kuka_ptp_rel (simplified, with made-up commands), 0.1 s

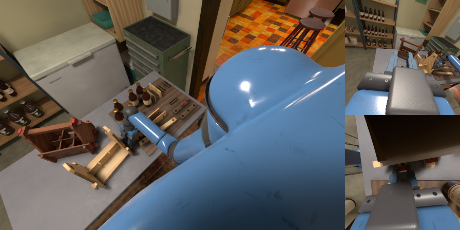R joints -3 11 84 26 -97 -93, 490 -94 74, -7 43 -90, 99 16 0, 24. L joints 96 -6 143 100 -109 -40, 270 403 445, 96 -24 -13, -24 -97 5, 26. Torso joints 826. Base. Camera 78 -50 878, 37 -39 -84, -72 -69 0

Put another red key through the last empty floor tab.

R: PTP_REL {A1 -0.11, A2 0.00, A3 -0.61, A4 -0.02, A5 0.60, A6 -0.17}
R: GRIP(0.2)
